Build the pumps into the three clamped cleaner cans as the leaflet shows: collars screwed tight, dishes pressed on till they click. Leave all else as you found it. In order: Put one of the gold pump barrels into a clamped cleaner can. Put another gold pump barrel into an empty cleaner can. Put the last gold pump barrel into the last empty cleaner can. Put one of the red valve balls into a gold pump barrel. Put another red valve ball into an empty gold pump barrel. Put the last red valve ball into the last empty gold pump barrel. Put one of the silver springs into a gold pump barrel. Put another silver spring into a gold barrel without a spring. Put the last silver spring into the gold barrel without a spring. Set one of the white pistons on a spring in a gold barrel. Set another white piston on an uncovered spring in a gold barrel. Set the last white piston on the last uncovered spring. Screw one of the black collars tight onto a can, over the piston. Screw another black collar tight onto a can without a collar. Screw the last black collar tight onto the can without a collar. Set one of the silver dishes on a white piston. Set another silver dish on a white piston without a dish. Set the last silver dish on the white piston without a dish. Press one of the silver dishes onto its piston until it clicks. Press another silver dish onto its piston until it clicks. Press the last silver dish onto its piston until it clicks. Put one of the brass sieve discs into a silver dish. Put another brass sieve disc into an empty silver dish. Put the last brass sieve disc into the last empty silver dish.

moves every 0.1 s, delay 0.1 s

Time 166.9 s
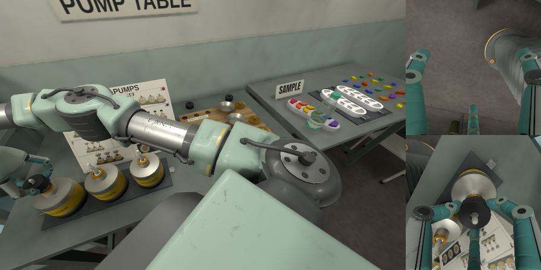C547 R376604299498600501456498590042t500472645i529513645m478517642e446547311 L386593204500600500536500593142t500582647i571459647m429459647e392547136 E450548

R500522500498570499500
R501522500498570499500
R501522501498571499500
R501522501498571499500
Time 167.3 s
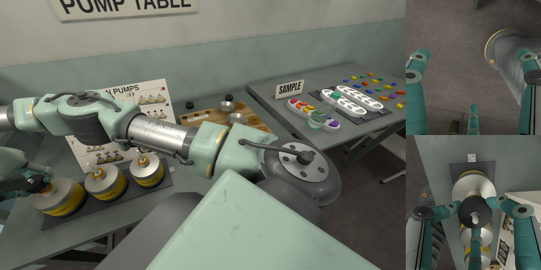C547 R376604299498600501531500595043t500472645i530512645m480518642e446549310 L386593204500600500536500593142t500582647i571459647m429459647e392547136 E450548

R501522502498571499500
R501522502498571499500
R501521502499571499500
R502504501500570500500m536473473
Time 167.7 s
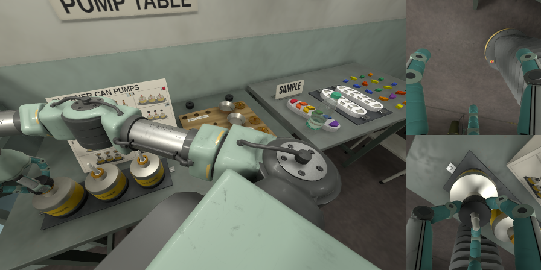C547 R376608299500600500590500544043t500473644i529514645m478519644e446553310 L386593204500600500536500593142t500582647i571459647m429459647e392547136 E450548

R504498502501570500500e498500497
R504499502500570500500i459477473m539474471
R504499502500570500500
R504499501499570500500
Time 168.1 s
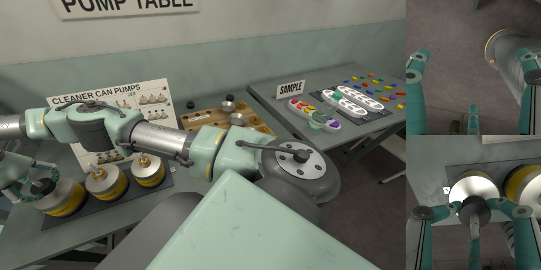C547 R377610299500600500594500466043t500472645i528514645m477517645e448554309 L387593203500600500536500593142t500582647i571459647m429459647e394547135 E450548

R505499501500570500500e500500498
R505499501500571500500e500499498
R505499500500571500500e499499497
R505499500500570500500e499501496
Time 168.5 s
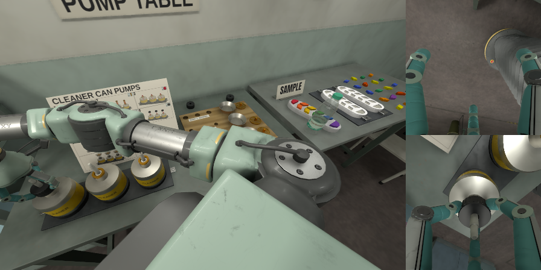C547 R377610299500600500542500409043t500472645i528514645m477517645e448554309 L387593203500600500536500593142t500582647i571459647m429459647e394547135 E450548

R506499499499570500500e499501498
R506499499499570500500e498499498
R505499498500570500500
R505499498500570500500
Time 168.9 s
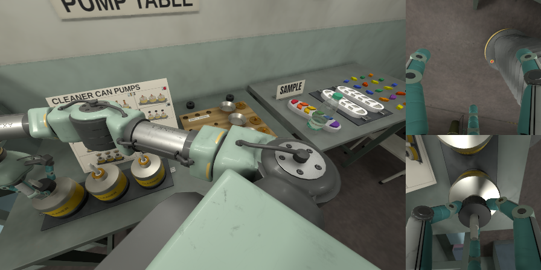C547 R377610299500600500464500407043t500472645i528514645m477517645e448554310 L387593203500600500536500593142t500582647i571459647m429459647e394547135 E450548

R505499498500570500500i460477473m539475471e499501496
R504499497499570500500
R504499497499570500500
R503499497499566500500
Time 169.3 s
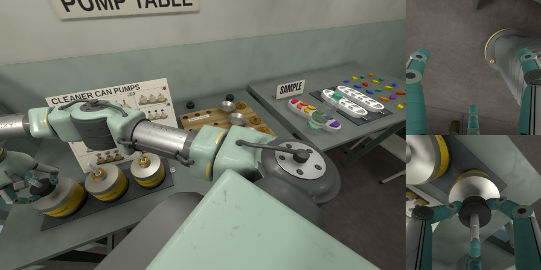C547 R378610299500600500408500461043t500473645i529514645m477518645e448554310 L387593203500600500536500593142t500582647i571459647m429459647e394547134 E450548

R503499497500548500500
hold
R502499497500510500500
hold
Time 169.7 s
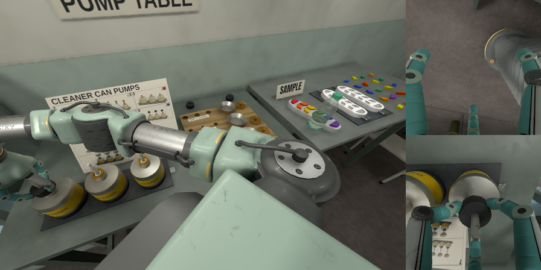C547 R378610299500600500402500520043t500473645i529514645m478518645e448556310 L387593203500600500536500593142t500582647i571459647m429459647e394547134 E450548

hold
hold
R502499498500497500500t500517493i477487490m522486489
R502499498500495500500t500501500i499500500m501500500
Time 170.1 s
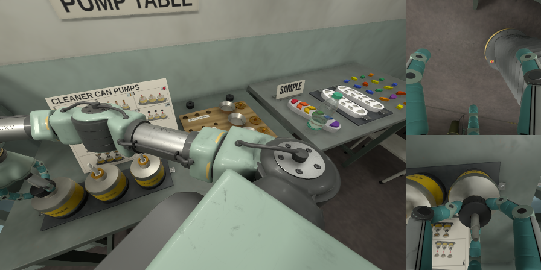C547 R378610299500600500403500523043t500472645i529514645m478518645e448556310 L387593203500600500536500593142t500582647i571459647m429459647e394547134 E450548

R501499498500492500500t500499500i501500500m499501500
R502499498500488500500t500498500i502501500m498501500
R502499498500478500500t500497500i503501500m498502500
R502498499500467500500t500497500i503501500
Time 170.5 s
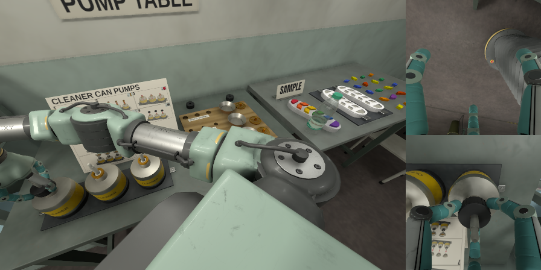C547 R378611299500600500401500514048t500470645i530515646m474519646e447556310 L387593203500600500536500593142t500582647i571459647m429459647e394547135 E450548

R502497500500453500500i501500500
R502497500500442500500
R503497500500435501500
R503498500500432500500t500498500i500501500m498500500
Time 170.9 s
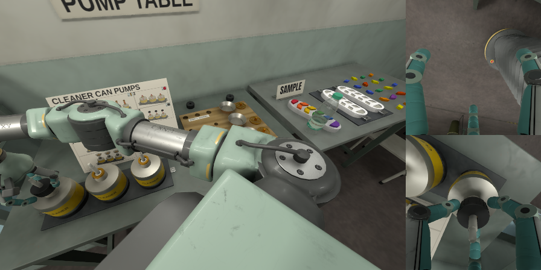C547 R378610299500600500408500461052t500467645i532515646m473521646e448554310 L387593203500600500536500593142t500582647i571459647m429459647e394547135 E450548

R503498500500431500500t500498501m497499501
R502498500500431500500
R502499500500431500500t500498501i500502501m497499501
R502499500500431500500m498499500
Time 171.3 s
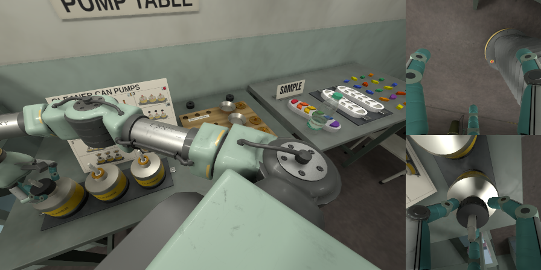C547 R377610299500600500463500407055t500465646i532516646m470520646e448552310 L387593203500600500536500593142t500582647i571459647m429459647e394547135 E450548

R503498500500431500500t500498500i500502501m498499500
R503498500500432500500
R503498500500432500500
R503499500500431500500m499500500
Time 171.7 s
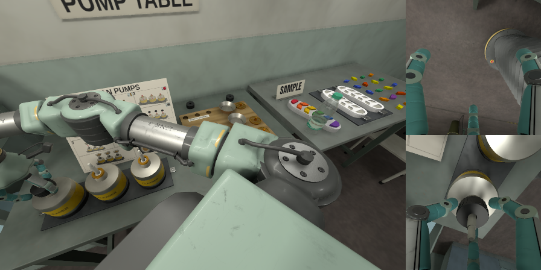C547 R378610299500600500539500408058t500463646i532518647m468519646e448550310 L387593203500600500536500593142t500582647i571459647m429459647e394547135 E450548

R503499500500431500500e499500496
R502499500500431500500
R502499500500431500500
R502498500500431500500
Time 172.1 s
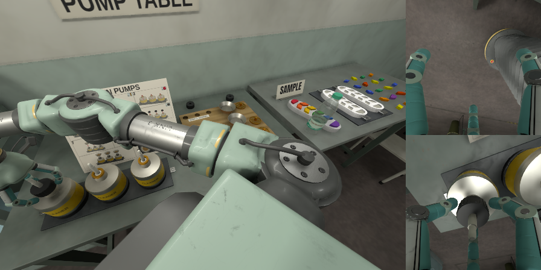C547 R377610299500600500593500463059t500463646i532519647m468519646e448549310 L387593203500600500536500593142t500582647i571459647m429459647e394547135 E450548

R503498500499431500500
R503498500500431500500
R503499500500431501500
R503499500500431501500
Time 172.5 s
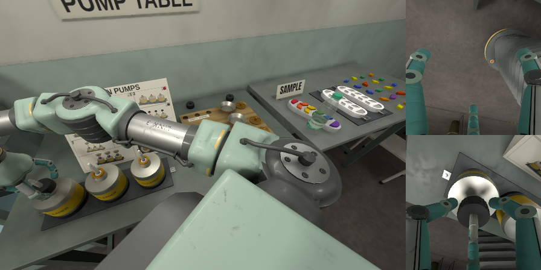C547 R377610299500600500592500540059t500463646i532519647m468519646e448547310 L387593203500600500536500593142t500582647i571459647m429459647e394547135 E450548

R503499500500432500500
R503498501500432500500
R503498500500432500500
R503498500500431500500
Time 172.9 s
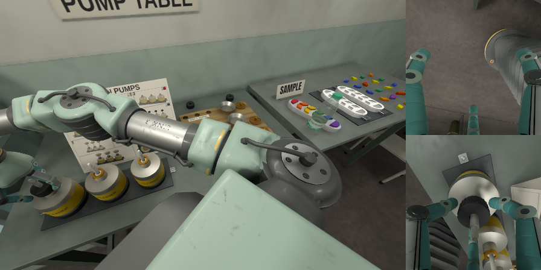C547 R377610299500600500537500593059t500463646i532519647m468519646e448546310 L387593203500600500536500593142t500582647i571459647m429459647e394547135 E450548

R502499500500431500500
R502499500500431500500
R503499500500431500500
R503498499500435500500
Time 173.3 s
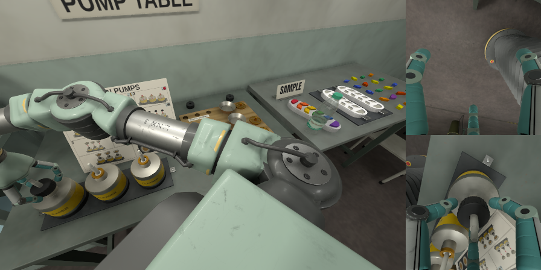C547 R377610299500600500460500592059t500463646i532519647m468519646e448544309 L387593203500600500536500593142t500582647i571459647m429459647e394547135 E450548

R503498500500453500500
R503498500500474500500
R503499500
hold
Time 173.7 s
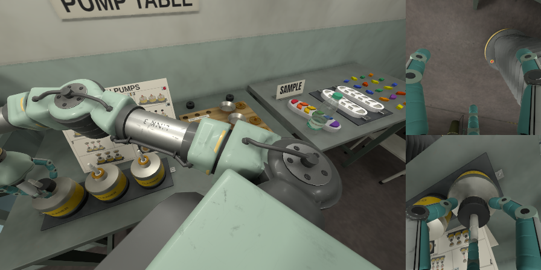C547 R377610299500600500421500561059t500463646i532519647m468519646e448544309 L387593203500600500536500593142t500582647i571459647m429459647e394547135 E450548

hold
hold
R503499500500502500500t500504500i495497500m504498500
R503499500500504500500
R503498500500508500500t500504500m504498500
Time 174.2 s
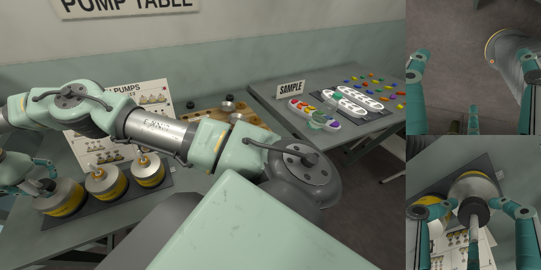C547 R378610299500600500421500561055t500465646i530517647m469518646e448544309 L387593203500600500536500593142t500582647i571459647m429459647e394547135 E450548

R503498500500512500500t500504500i495497500m504498500
R503498500500521500500t500504500i499500500m504498500e498506496
R503499500500532501500t500504500m504497500
R503499500500548501500t500499500i497500499m501499500
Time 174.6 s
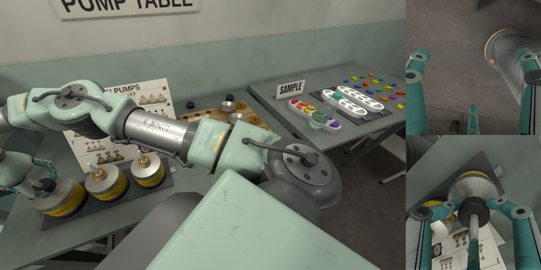C547 R378610299500600500432500573048t500469646i528515647m472517647e448544309 L387593203500600500536500593142t500582647i571459647m429459647e394547135 E450548

R503499500500560500500t500513496i480489492m517489493
R502499500500568500500t500526488i465480479m532480481
R502499500500571500500t500535481i456476468m540475470
R503499499500572501500
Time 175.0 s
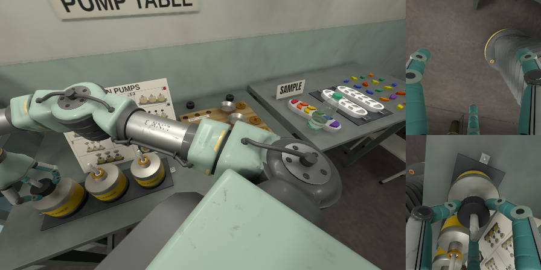C547 R377610299500600500492500600044t500470646i527514646m475515646e448545309 L387593203500600500536500593142t500582647i571459647m429459647e394547135 E450548

R503498500500572501500t500533482i458477470
R503498500500572500500
R503498500500572500500
R503498500500572500500e499509496
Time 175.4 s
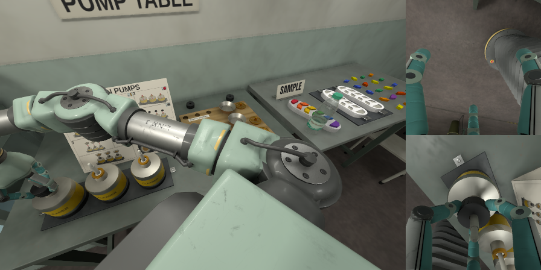C547 R377611299500600500567500574043t500471645i526514646m475515646e448546310 L387593203500600500536500593142t500582647i571459647m429459647e394547135 E450548

R504498500500572500500
R504498500500572500500
R504498500500573500500
R504498499500573500500
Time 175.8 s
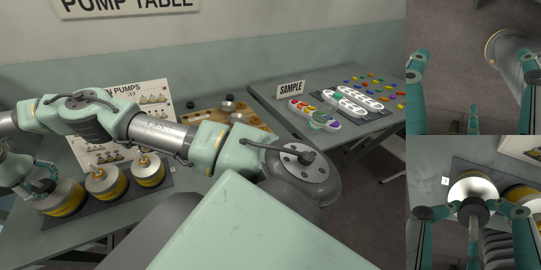C547 R378611299500600500600500501043t500471645i526514646m475515646e448548310 L387593203500600500536500593142t500582647i571459647m429459647e394547135 E450548

R504498499500572500500
R504498499500572500500
R503498499500572500500
R503498499500572500500
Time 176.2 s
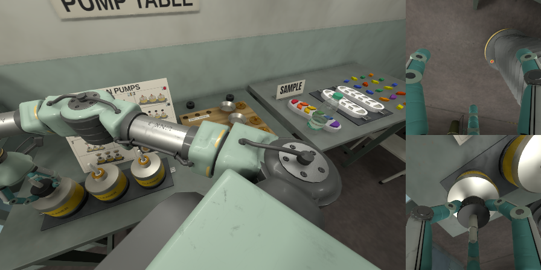C547 R378611299500600500569500427043t500471645i526514646m475515646e448549310 L387593203500600500536500593142t500582647i571459647m429459647e394547134 E450548

R503498499500572500500
R504498499500572500500
R503498499500572500500
R503498499500572500500e498510495 Le498500501
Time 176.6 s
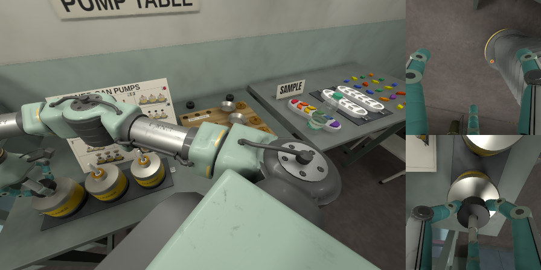C547 R377611299500600500494500400043t500471645i526514646m474515646e448551310 L387593203500600500536500593142t500582647i571459647m429459647e394547134 E450548

R503498499500572500500
R503498499500572500500
R503498499500572500500
R503498499500573500500i460476470m540477471
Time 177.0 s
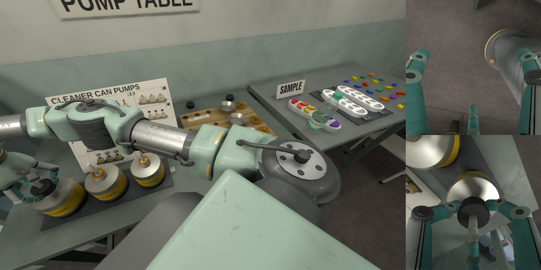C547 R377611299500600500423500437043t500471645i526514646m474515646e448553310 L387593203500600500536500593142t500582647i571459647m429459647e394547134 E450548

R503498499500569500500
R503498499500550500500
hold
hold
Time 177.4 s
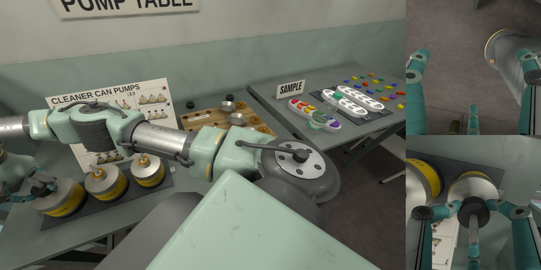C547 R378611299500600500400500502043t500471645i526514646m475516646e448555309 L387593203500600500536500593142t500582647i571459647m429459647e394547134 E450548

hold
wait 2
R503498499500498500500t500518493i477486489m523487489
R503498499500496500500t500500501i499500500m501500500
R503498499500492500500t500498500i501501500m499501500
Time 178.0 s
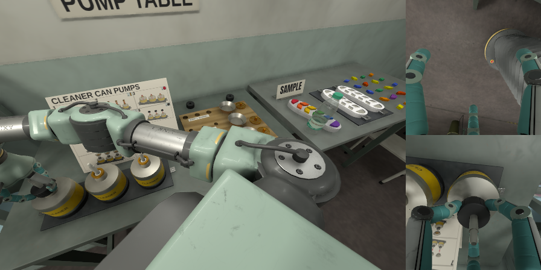C547 R378611299500600500400500506043t500471645i526514646m475516646e448555309 L387593203500600500536500593142t500582647i571459647m429459647e394547134 E450548

R503498500500488500500t500497500i502501500m498501500
R503499500500479500500t500497500i503501500m498502500
R502499500500467501500t500495500i506502500m496503500
R502499500500452501500i505503500m496503500
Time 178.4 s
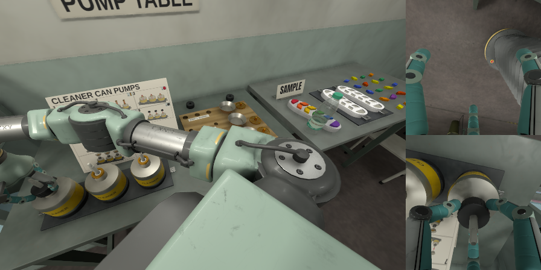C547 R378611298500600500400500494050t500468646i528516647m471517647e448555310 L387593203500600500536500593142t500582647i571459647m429459647e394547135 E450548

R503498501500440500500t500496500
R503498501500433500500m499500500
R503498501500430500500
R502498500500428500500
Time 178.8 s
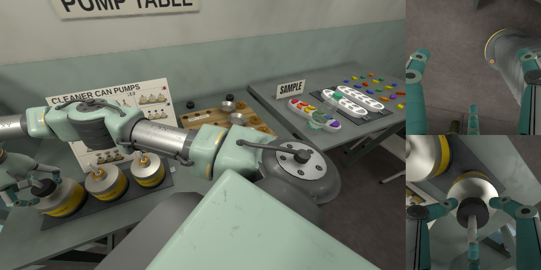C547 R378611299500600500422500437059t500463646i533519647m467520647e448553310 L387593203500600500536500593142t500582647i571459647m429459647e394547135 E450548

R503499500500428500500
R503499500500428500500
R503499500500428500500
R502498500500428500500
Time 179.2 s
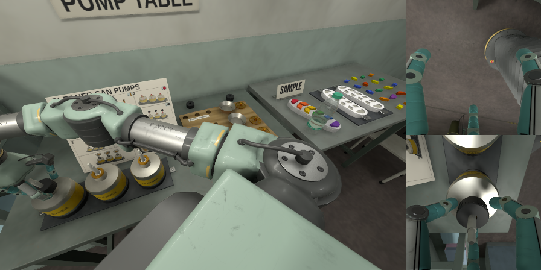C547 R378611299500600500493500400060t500463646i533519647m467519647e448551310 L387593203500600500536500593142t500582647i571459647m429459647e394547135 E450548

R502498500500428500500
R503498500500428500500
R503498500500428500500e499500496
R503499500500428500500
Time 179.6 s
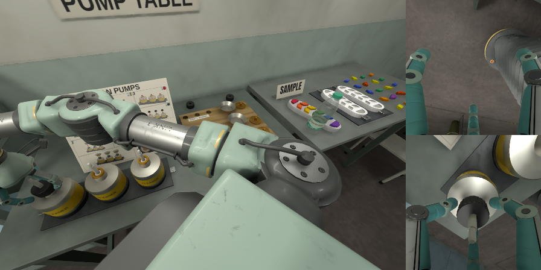C547 R377611299500600500568500427060t500463646i533519647m467519647e448549310 L387593203500600500536500593142t500582647i571459647m429459647e394547135 E450548

R503499500500428500500
R503499500500428500500
R503498499500427500500
R503499499499427500500
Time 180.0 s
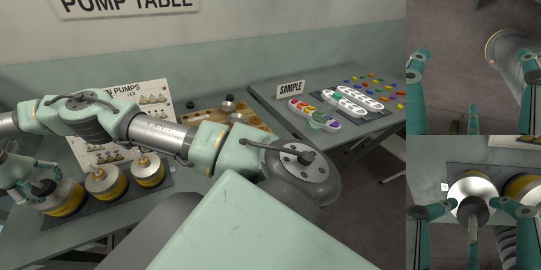C547 R378611299500600500600500500060t500463646i533519647m467519647e448548310 L387593203500600500536500593142t500582647i571459647m429459647e394547135 E450548

R502499500499428500500
R502498500500428501500
R502498500500428501500
R503498500500428501500
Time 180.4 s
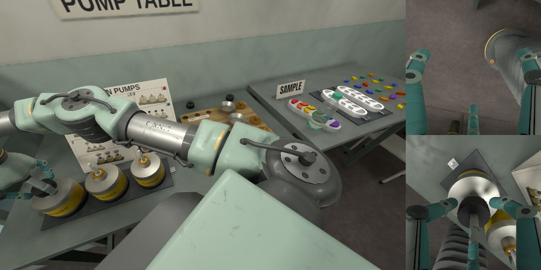C547 R377611299500600500568500574060t500463646i533519647m467519647e448547309 L387593203500600500536500593142t500582647i571459647m429459647e394547135 E450548

R503499501500428500500
R503499500500428500500
R503498500500428500500
R503498500500428500500
